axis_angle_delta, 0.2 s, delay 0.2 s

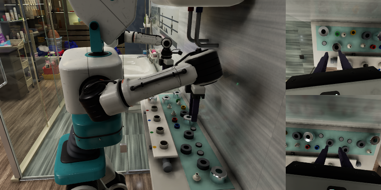R 465 -54 131, 0 0 -100, -26 -97 0, 43. L 489 379 131, 0 0 -100, 0 -100 0, 43. Base. Camera 40 -802 614, 22 88 -41, 97 -25 -1

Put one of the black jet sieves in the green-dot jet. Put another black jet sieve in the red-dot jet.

right position: 1.8 2.5 -2.5
left position: 1.8 2.6 -3.7
base: 0.0 0.0 0.0
